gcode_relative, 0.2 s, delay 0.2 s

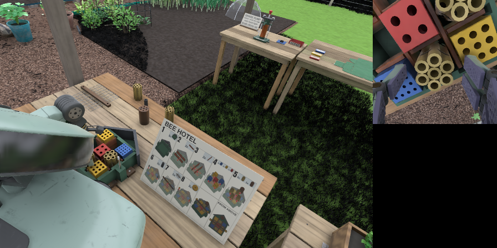R 445 257 114, 0 1 -100, -70 -71 0, 76. Base. Camera 96 -261 821, 69 23 -68, 40 -91 10

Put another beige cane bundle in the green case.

G91 G1 X14.1 Y-3.4 Z24.3 A0.0 B0.0 C0.5 S75.9
